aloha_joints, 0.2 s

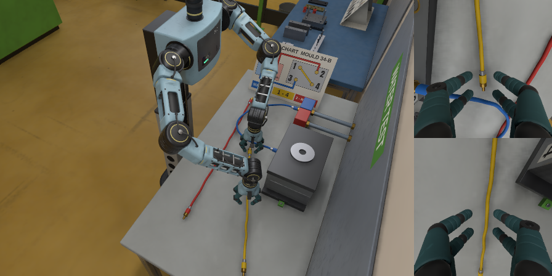R joints 58 56 -88 80 76 -63 2, 473 -348 894, -1 1 -100, 91 43 0, 34, tips 19 -25 131, 19 25 131, -19 25 131, -19 -25 131. L joints 68 -6 -110 69 75 -67 98, 385 -88 893, -1 0 -100, -96 -29 1, 34, tips 19 25 131, 19 -25 131, -19 -25 131, -19 25 131. Torso joints 864. Base. Camera 611 -926 1981, -31 56 -77, 88 47 -1
[1.185, -0.100, -1.918, 1.200, 1.303, -1.166, 1.719, 0.31, 0.019, 0.025, 0.131, 0.019, -0.025, 0.131, -0.019, -0.025, 0.131, -0.019, 0.025, 0.131, 1.018, 0.974, -1.540, 1.395, 1.335, -1.103, 0.031, 0.31, 0.019, -0.025, 0.131, 0.019, 0.025, 0.131, -0.019, 0.025, 0.131, -0.019, -0.025, 0.131, 0.864, 0.000, 0.000, 0.000]

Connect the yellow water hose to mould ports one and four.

[1.159, -0.122, -1.917, 1.155, 1.283, -1.158, 1.808, 0.31, 0.019, 0.026, 0.131, 0.019, -0.026, 0.131, -0.019, -0.026, 0.131, -0.019, 0.026, 0.131, 1.009, 0.920, -1.527, 1.267, 1.353, -1.087, 0.019, 0.30, 0.019, -0.025, 0.131, 0.019, 0.026, 0.131, -0.019, 0.026, 0.131, -0.019, -0.025, 0.131, 0.864, 0.000, 0.000, 0.000]
